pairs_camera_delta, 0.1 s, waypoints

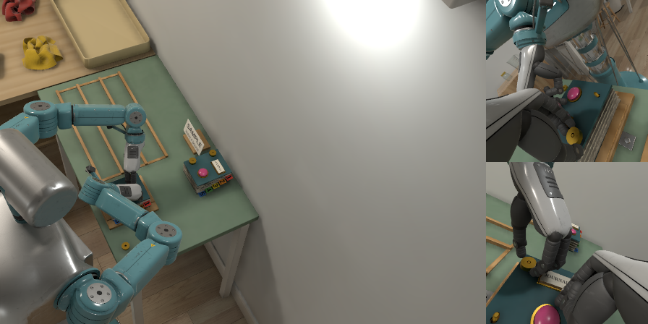R -371 119 1796, -18 33 93, 96 -15 24, 0, tips 21 44 80, 19 38 120, 6 43 74. L -373 46 1835, -12 55 82, -8 -83 55, 24, tips 14 -26 124, 22 -68 126, 6 -64 125. Base. Camera 1665, 12 -56 -82

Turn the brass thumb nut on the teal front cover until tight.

R: position x=-1 y=+3 z=+3 rotation rx=-0.3 ry=+0.0 rz=-0.1 thumb thumb_x=+0 thumb_y=+0 thumb_z=+0 index index_x=-2 index_y=+5 index_z=+2 middle middle_x=+0 middle_y=+0 middle_z=+1 | L: position x=+0 y=+0 z=+0 rotation rx=+4.2 ry=-19.3 rz=-28.9 grip=-1 thumb thumb_x=+0 thumb_y=+0 thumb_z=+0 index index_x=+0 index_y=+0 index_z=+0 middle middle_x=+0 middle_y=+2 middle_z=+0 | base forward=+0 left=-1 turn_left=+0.0
